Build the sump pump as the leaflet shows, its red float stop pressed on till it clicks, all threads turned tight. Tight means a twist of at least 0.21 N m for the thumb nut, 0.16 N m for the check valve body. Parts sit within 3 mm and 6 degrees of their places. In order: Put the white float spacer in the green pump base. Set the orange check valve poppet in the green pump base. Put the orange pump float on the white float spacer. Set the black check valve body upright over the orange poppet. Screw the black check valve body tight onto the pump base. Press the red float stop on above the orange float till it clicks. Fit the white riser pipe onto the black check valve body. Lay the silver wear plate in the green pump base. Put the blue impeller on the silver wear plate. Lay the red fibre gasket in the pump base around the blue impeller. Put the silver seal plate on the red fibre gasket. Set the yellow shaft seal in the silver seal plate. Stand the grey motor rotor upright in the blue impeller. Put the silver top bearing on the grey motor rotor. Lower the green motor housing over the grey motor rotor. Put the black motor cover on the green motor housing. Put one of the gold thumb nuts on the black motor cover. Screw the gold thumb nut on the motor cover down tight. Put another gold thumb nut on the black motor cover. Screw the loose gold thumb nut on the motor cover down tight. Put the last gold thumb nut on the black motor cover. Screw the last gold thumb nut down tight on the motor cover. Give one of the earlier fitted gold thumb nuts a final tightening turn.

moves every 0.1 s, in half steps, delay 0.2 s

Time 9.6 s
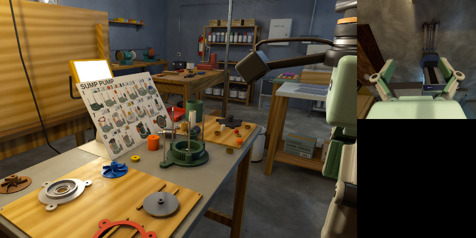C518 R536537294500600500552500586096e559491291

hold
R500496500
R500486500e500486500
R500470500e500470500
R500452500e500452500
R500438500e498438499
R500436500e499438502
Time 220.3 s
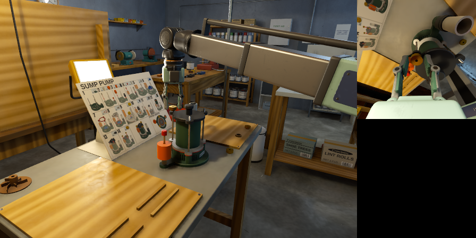C518 R496557453500600501595500533037e513504435

R500500500500358500500
R500500500500358500500
R500500500500358500500
R500500500500358500500
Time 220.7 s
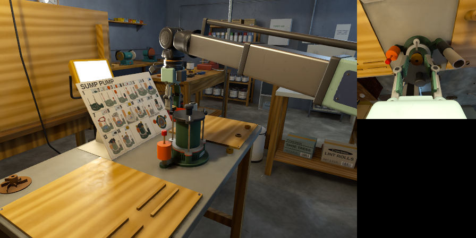C518 R496557453500600500549500587037e513504435

R500500500500358500500
R500500500500358500500
R500500500500358500500
R500500500501358498500
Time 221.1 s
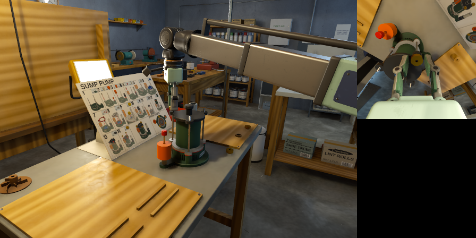C518 R496557453500600500458500591037e513504435

R500500500501358498500
R500500500500358500500
R500500500500384500500
R500500500500428500500
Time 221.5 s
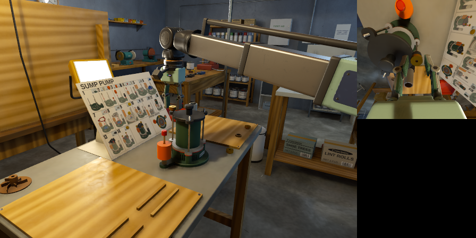C518 R496557453500600500405500530037e513504435

R500500500500468500500
hold
R500500500500498500463
hold
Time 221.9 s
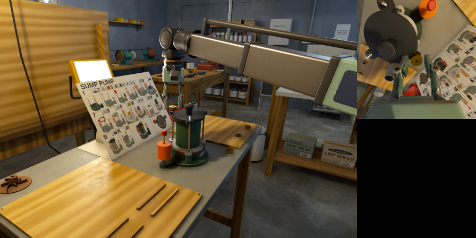C518 R496557453500600500401500488037e513504435

hold
hold
hold
hold
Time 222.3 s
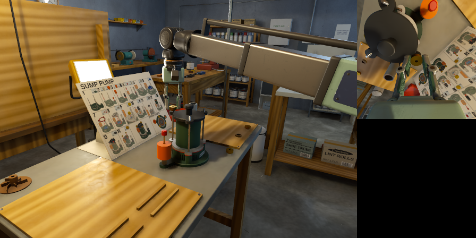C518 R496557453500600500401500488026e513504435

R499502502500526500500
R499502502500570500500
R500502500500610500500
R500500500500632500500
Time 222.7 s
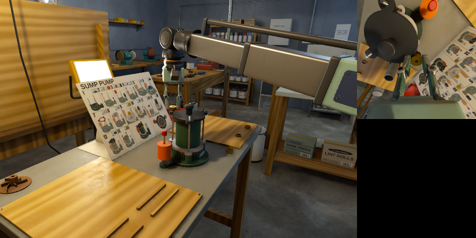C518 R496557453500600500400500496026e513504435

R500500500500638500500
R500500500500640500500
R500500500500642500500
R500500500500642500500
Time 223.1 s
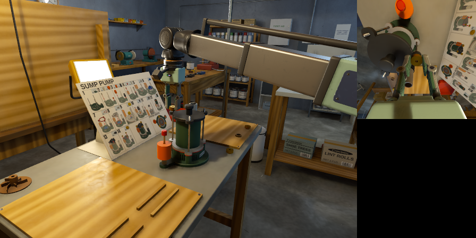C518 R495557453500600500424500565026e512504435

R500500500502642501500
R500500500502642501500
R501500498502642501500
R501500498500642500500
